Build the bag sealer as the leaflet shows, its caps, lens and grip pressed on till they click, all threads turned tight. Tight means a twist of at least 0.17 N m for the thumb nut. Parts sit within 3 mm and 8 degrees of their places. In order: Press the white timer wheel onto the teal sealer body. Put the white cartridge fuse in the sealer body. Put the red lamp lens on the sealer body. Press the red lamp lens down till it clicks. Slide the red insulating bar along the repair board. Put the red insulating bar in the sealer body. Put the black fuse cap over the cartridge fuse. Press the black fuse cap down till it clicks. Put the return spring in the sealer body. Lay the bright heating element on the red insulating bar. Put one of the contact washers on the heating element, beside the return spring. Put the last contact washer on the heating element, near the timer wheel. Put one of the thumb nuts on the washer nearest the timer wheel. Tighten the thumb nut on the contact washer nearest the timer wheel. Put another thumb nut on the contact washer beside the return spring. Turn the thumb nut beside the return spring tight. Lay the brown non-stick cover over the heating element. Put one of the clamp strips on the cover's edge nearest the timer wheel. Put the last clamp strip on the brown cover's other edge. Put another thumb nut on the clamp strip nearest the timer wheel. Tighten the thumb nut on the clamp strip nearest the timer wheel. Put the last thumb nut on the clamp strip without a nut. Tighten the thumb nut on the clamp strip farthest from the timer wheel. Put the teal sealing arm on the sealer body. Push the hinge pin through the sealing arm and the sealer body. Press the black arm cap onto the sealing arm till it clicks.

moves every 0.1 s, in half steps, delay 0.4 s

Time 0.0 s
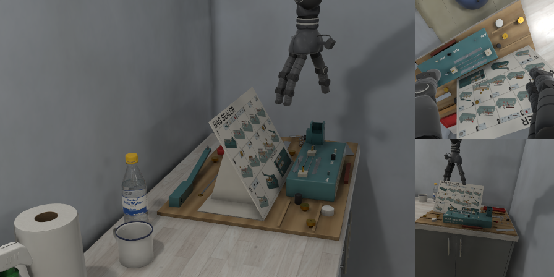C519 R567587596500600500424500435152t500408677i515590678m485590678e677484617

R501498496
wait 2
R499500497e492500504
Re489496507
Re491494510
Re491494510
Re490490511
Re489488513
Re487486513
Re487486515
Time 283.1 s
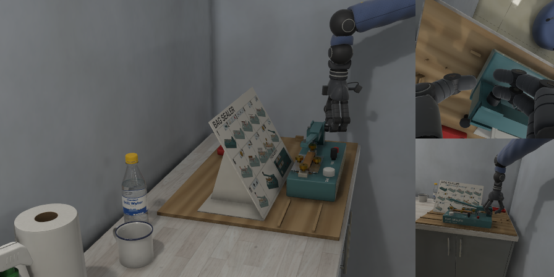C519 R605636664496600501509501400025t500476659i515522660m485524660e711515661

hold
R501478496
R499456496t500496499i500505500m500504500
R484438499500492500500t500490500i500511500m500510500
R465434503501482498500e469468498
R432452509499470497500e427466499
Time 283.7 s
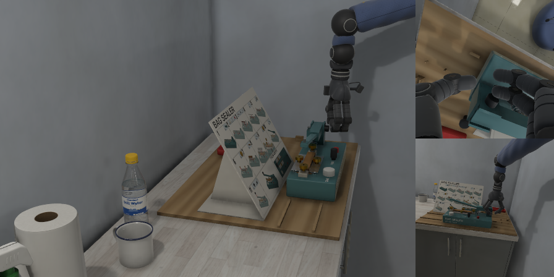C519 R607636664496600501508501400025t500476659i515522660m485523660e712516661

R407478514497458497500e395476499
R396492516499450497500e384480495
R394496515501450498500
R398504515501452498500
R403514514501452498500
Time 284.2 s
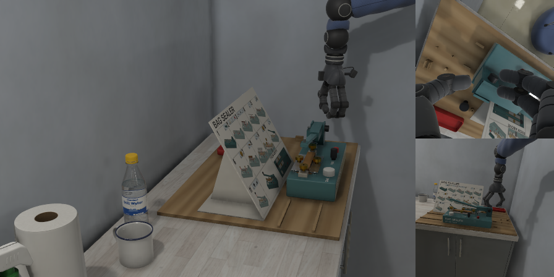C519 R599623665497600500521501402043t500466659i515532660m485532660e706509660

R409534514501454498500
R416552512501458498500e386522475
R429570510502466501500e400536478
R443578506502474501500e418544479
R456576505502480501500
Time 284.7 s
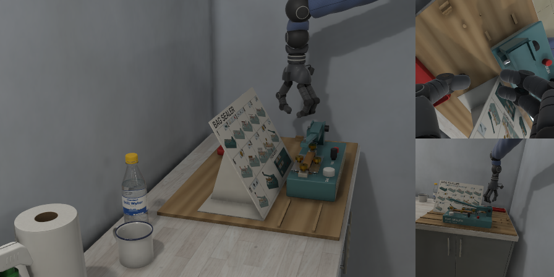C519 R571624670501600497563497422045t500465659i515533660m485533660e673505657

R467564504504484501500
R479546501503488503500
R487530500501492503500
R496512499
hold
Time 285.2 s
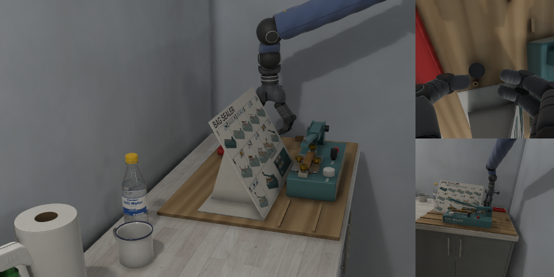C519 R552643673504600497583495445045t500465659i515533660m485533660e648513650

R501498496
hold
hold
hold
R501514498
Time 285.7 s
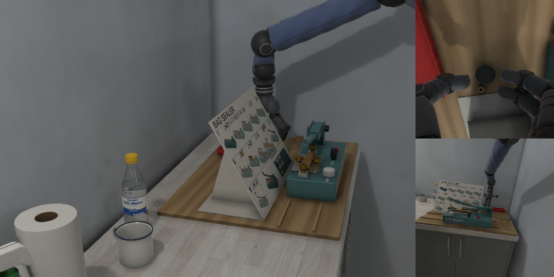C519 R548651674503600498587497450045t500465659i515533660m485533660e643518649

R501532498e488538498
R501536496e490552499
R501526498e494542500
R503514497
hold
hold
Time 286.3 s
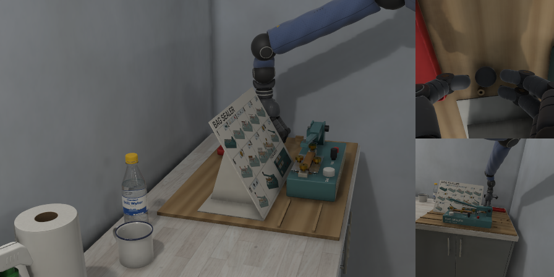C519 R548654674503600498587497450045t500465659i515533660m485533660e642521649

R501496498t500502500i500496500m500496500
Rt500510500i500489500m500489500
Rt500507500
Ri500495500m500495500
R501496496t500499499i500500499m500499499
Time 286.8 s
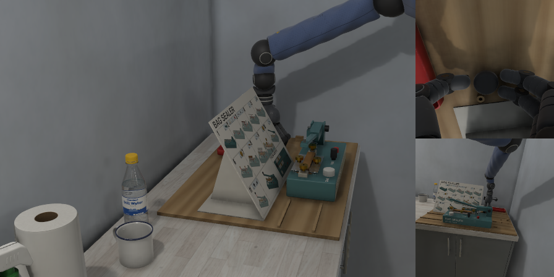C519 R548659674503600498587497450045t500465659i515533660m485533660e643525650

Rt500503497i500498498m500497498
Rt500507496i500494497m500494497
Rt500508496m500494497
Rt500509497i500492498m500492497
hold
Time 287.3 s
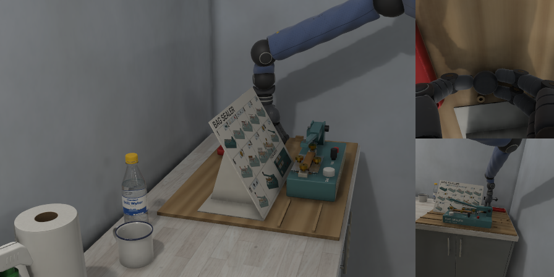C519 R548659674503600498587497450032t500471659i515525660m485525661e642525649

hold
Rm500493498
hold
R501492496
R503476497
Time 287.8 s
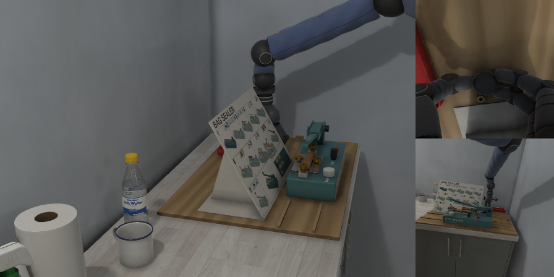C519 R548659674503600498587497450029t500472658i515525659m485524659e642525650

R506454496
R519428494
R535408490
R549402480
R556406470
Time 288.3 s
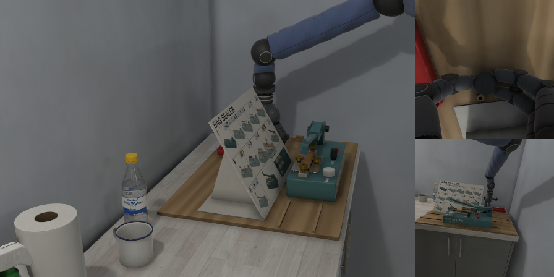C519 R548657674503600498587497450029t500472658i515524660m485524660e643524650

R561410463e559450511
R562412459t500509497i500492497m500492497
R559414454
R558418445e558460504
R545432428e535446495
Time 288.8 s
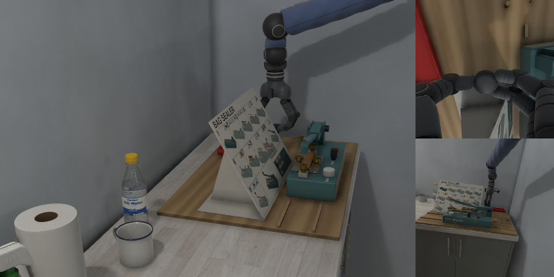C519 R558635671502600499587498450028t500473658i515524660m485523660e659512654

R530446409e518452491
R512466394e496476492
R500484386e481492494
R491494386e468498494
R488496384e463496492
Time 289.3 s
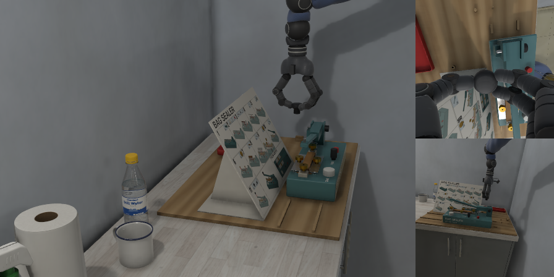C519 R573614657502600499587498450027t500473658i515524660m485523660e676497656

R488496384e458490488
R488494384t500508497m500494498e451468477
R486498384e443470475
R483504387e440488478
R480510401e442504483
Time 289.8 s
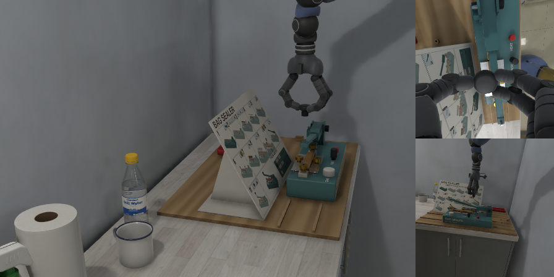C519 R574609629502600499587497450027t500473658i515524660m485523660e673492653

R482512420e448508485
R485510442
R490508461
R495502477
hold
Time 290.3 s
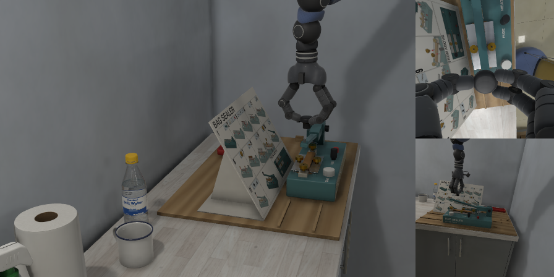C519 R570610599503600499587497450028t500473659i515524660m485523660e657486647

hold
R501498498
hold
hold
R501500496
